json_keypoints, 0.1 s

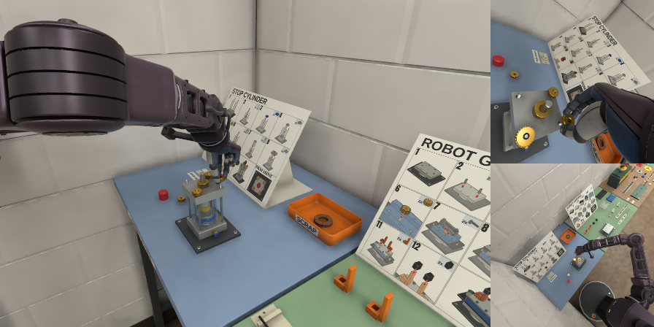R 529 -156 1011, 0 0 -100, 75 67 0, 14, tips 12 24 104, 21 49 106, 5 52 105, -9 35 47, -18 35 43. Base. Camera 275 -691 1328, 46 77 -44, 86 -52 -1
{"arm": {"points": [528.9, -155.4, 1130.7, 516.2, -166.8, 1010.7, 541.3, -144.4, 1010.6], "thumb": [12.4, 24.2, 104.2], "index": [20.6, 49.2, 106.0], "middle": [5.5, 51.9, 104.9], "ring": [-8.6, 35.5, 47.3], "little": [-18.3, 34.8, 43.1]}, "base": [0.0, 0.0, 0.000]}

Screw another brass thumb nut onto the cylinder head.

{"arm": {"points": [529.3, -155.5, 1129.1, 521.5, -162.5, 1009.1, 536.6, -149.0, 1009.1], "thumb": [13.5, 36.4, 100.8], "index": [18.8, 42.2, 103.5], "middle": [4.9, 46.5, 102.8], "ring": [-8.9, 34.9, 47.0], "little": [-18.0, 34.8, 43.0]}, "base": [-0.1, 0.0, 0.000]}
